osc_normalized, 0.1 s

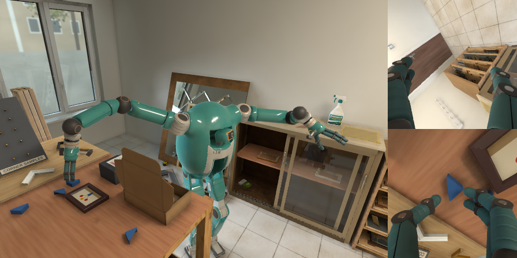R 98 -811 52, -5 -17 -98, 97 -22 -1, 38, tips 0 -28 146, 12 27 147, -12 27 146. L 559 393 130, 65 45 -62, -75 21 -63, 126, tips 0 75 145, 12 -74 147, -12 -74 147. Base. Camera 1111 -770 637, -80 47 -38, 50 87 2

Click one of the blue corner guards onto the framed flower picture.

[-0.003, -0.002, -0.051, 0.000, 0.000, 0.000, 0.48, 0.000, 0.002, 0.006, 0.000, -0.002, 0.006, 0.000, 0.000, 0.000, 0.000, 0.000, 0.000, 0.000, 0.000, 0.000, -1.00, 0.000, 0.000, 0.000, 0.000, 0.000, 0.000, 0.000, 0.000, 0.000, 0.000, 0.000, 0.000]
